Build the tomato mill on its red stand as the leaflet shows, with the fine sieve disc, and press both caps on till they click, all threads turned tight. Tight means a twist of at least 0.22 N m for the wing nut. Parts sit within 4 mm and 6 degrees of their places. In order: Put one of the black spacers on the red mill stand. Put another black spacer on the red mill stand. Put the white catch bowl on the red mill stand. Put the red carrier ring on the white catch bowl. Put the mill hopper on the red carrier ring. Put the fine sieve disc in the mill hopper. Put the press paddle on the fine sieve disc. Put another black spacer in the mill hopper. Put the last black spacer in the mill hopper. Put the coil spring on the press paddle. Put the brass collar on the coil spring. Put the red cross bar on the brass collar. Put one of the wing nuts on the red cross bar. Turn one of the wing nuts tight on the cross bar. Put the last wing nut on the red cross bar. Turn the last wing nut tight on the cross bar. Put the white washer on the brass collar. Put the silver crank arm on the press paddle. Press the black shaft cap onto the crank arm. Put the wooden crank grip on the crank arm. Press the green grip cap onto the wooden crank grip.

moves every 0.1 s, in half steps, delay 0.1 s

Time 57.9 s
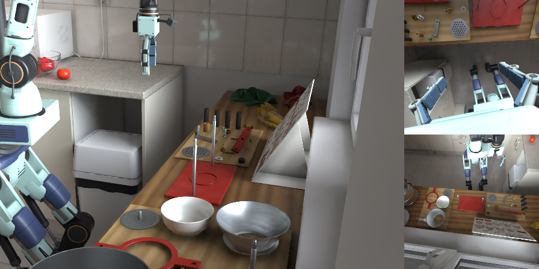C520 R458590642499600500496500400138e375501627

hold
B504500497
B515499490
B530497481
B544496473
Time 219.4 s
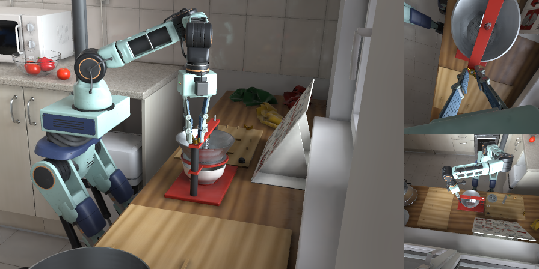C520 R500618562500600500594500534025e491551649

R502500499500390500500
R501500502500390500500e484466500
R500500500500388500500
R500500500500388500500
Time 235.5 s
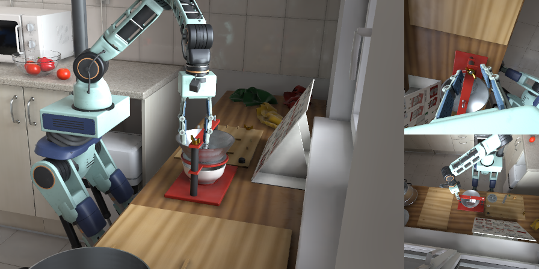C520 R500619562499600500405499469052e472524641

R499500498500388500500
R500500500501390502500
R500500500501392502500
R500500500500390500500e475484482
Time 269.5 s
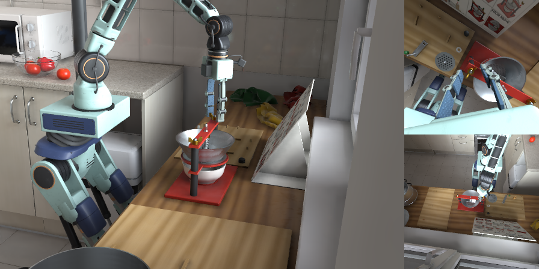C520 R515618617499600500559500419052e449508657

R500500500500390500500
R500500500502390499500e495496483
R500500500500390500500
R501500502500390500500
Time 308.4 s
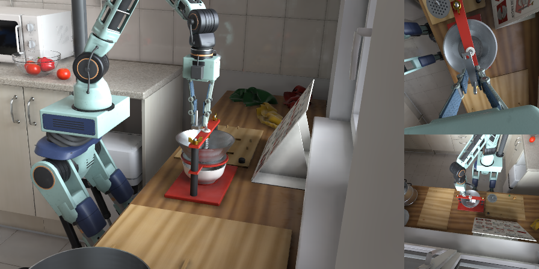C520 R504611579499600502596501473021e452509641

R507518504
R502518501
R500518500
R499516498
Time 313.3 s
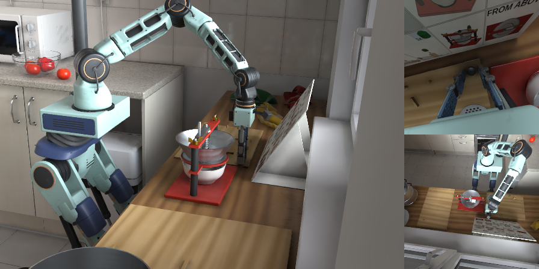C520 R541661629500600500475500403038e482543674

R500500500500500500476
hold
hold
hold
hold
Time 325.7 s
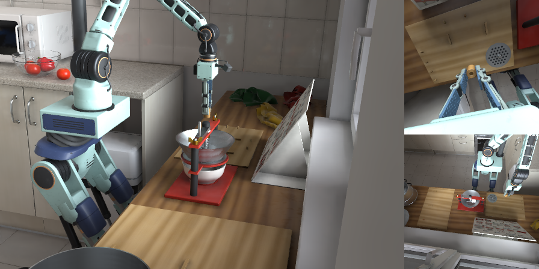C520 R509630673501600502475502403025e436514691

R500438397e497474449
R498438397e496478452
R497436395500500500500e498482453
R498436397e501486456
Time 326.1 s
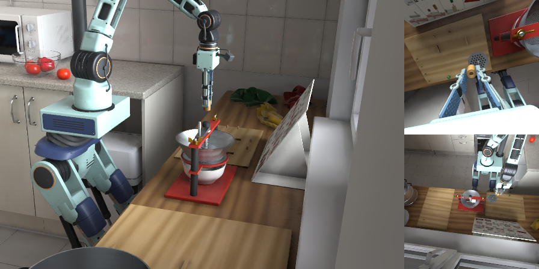C520 R508616650500600503475503403025e435508678

R497440395e508490459
R499448393e517494462
R499462386500500500500e532502465
R498478381e547510465
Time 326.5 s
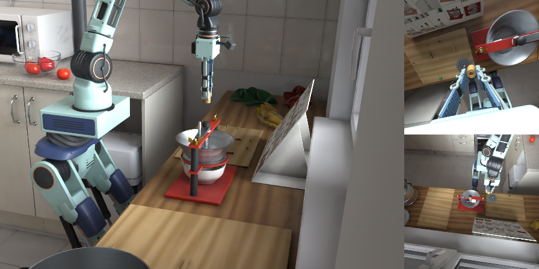C520 R508603627500600504475504403025e437505668

R497486379500500500500e554514463
R497488379e557518458
R497488379499500498500e557522450
R496488383e556524444
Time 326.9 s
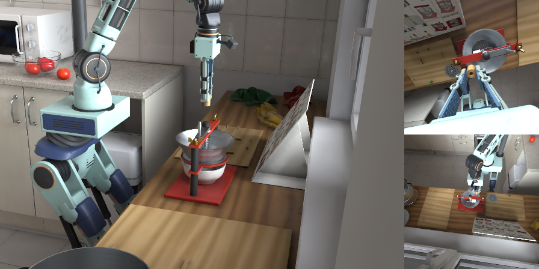C520 R507599600500600505475505403025e449509660

R495488394500500500500e549524444
R497490410e540524446
R498500438e525518462
R500510467e515512479
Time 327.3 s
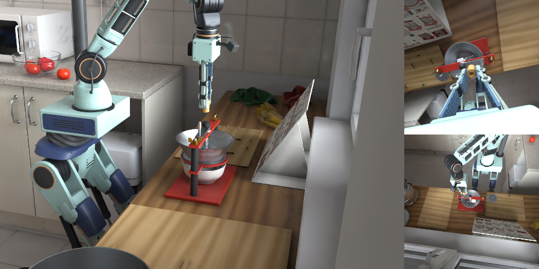C520 R506596577500600506475506403025e460514647

R500508485e506504492
Re502500499
R500500500
hold
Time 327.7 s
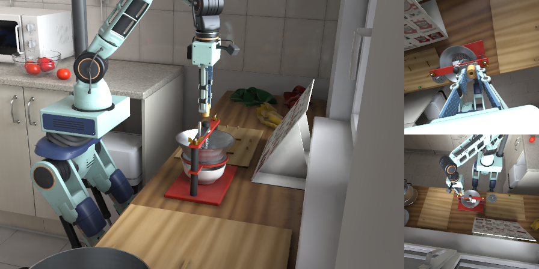C520 R506597572501600505475505403025e462516644

hold
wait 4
R486510493502500499500
R474518488503500497500
R481520490
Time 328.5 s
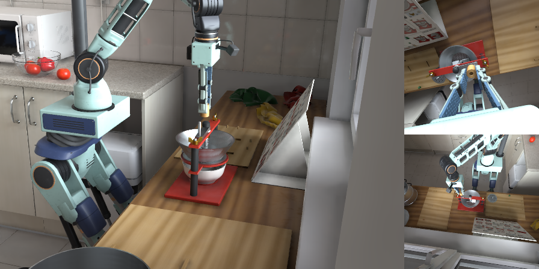C520 R505598572501600506475506403025e462516644

R493518498
R500518500
R500516500
R498516501
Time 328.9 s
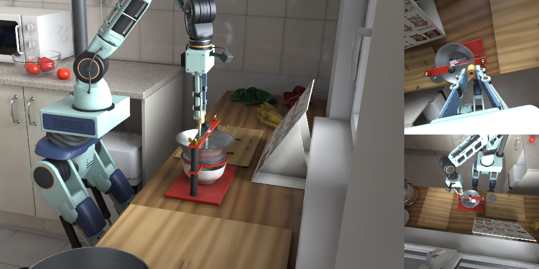C520 R503603571502600507475507403025e462516642

R499518502
R501518502
R502518501
R500518500
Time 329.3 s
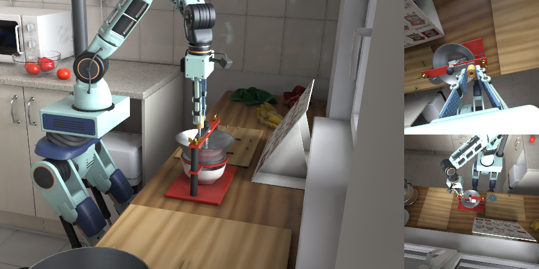C520 R503606571502600507475507403025e463516642

R500518500
R501518502e511508503
R501518502
R501518502
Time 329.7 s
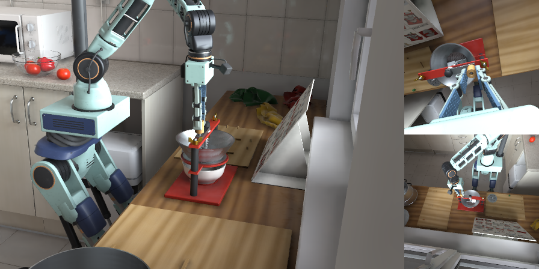C520 R503610571502600507475507403025e464517643

R500514500
R500508500
hold
hold
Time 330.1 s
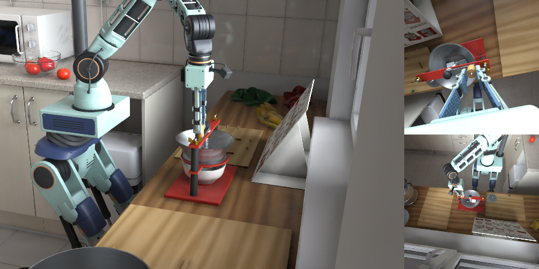C520 R503613571502600507475507403025e465518643

R500500500
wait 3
R500502500500500500516
R500504500
hold
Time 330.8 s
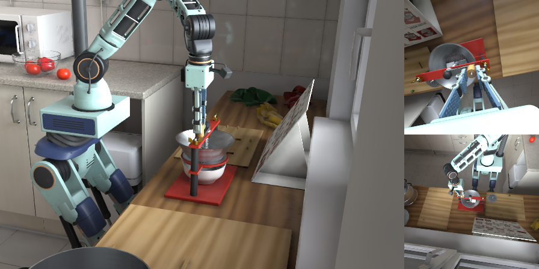C520 R503613571502600507475507403025e465518643

hold
hold
hold
R499492498
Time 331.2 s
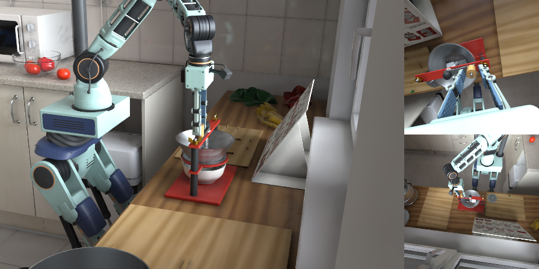C520 R503613571502600507475507403041e465518643

R499468498
R499450504
R498446525
R500450554
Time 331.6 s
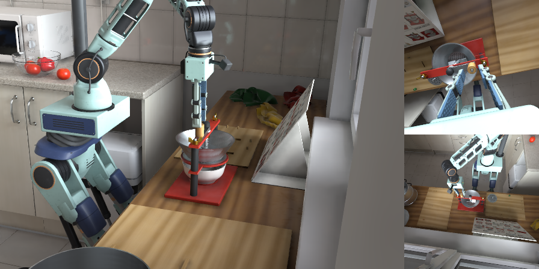C520 R503606572502600507475507403041e463516643

R500462587499500502500e451468558
R499484608e442470565
R499512616e439474559
R498532612500500500500e445480550
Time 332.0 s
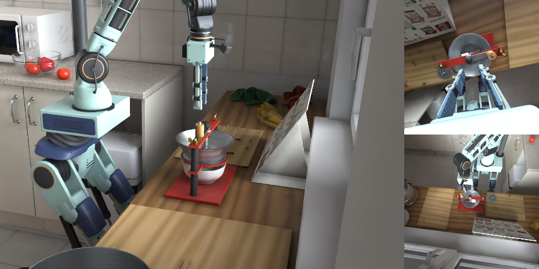C520 R503600592502600505475506403041e451509654

R500540612
R498544612499500502500
R498548610
R498550610e475500538
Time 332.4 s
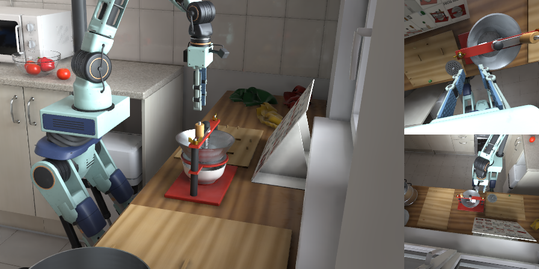C520 R502609617501600504475504403041e440505664

R500550610e482504542
R500550610500500500500e486506543
R499552608e491510544
R498552610500500500500e494514547
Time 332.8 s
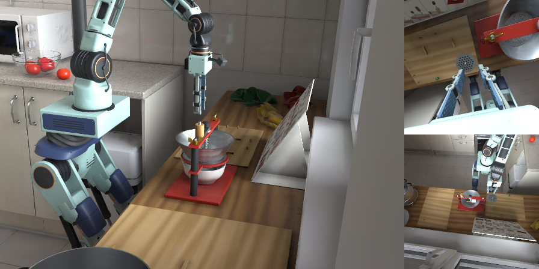C520 R502621641500600503475503403041e435506673

R497550608e496518549
R498552610500500500500
R499552608
R498552610500500500500
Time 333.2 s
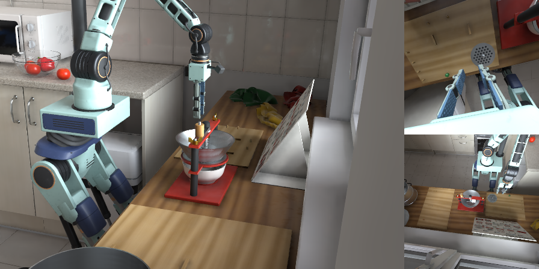C520 R502632665500600501475501403041e434510685

R498552610e499536560
R499550608e499538558
R498544594500498500500e498536548
R498536573e499530537
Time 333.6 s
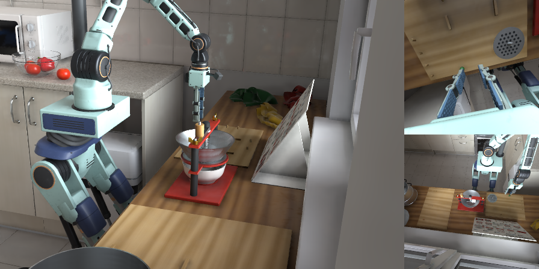C520 R501643688500600500475500403041e434518698

R499530544502500499500
R501522518
R502512506
R501506502
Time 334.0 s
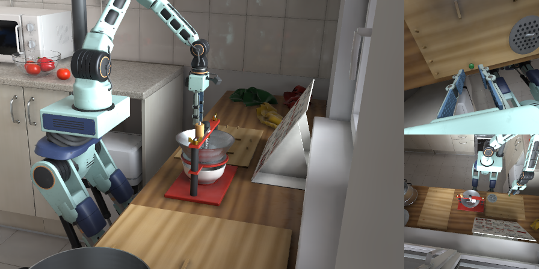C520 R501649696500600500475500403041e434523705

hold
hold
hold
R500518500500500500493
R498538501
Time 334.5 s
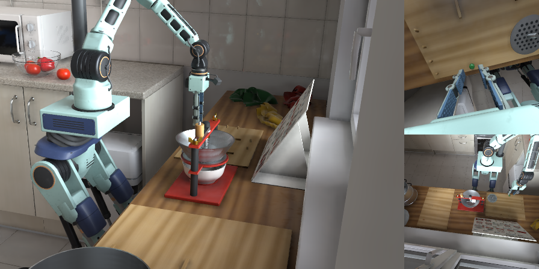C520 R501650696500600500475500403041e435523705

R498542501
R498536501
R500526500
R500518500
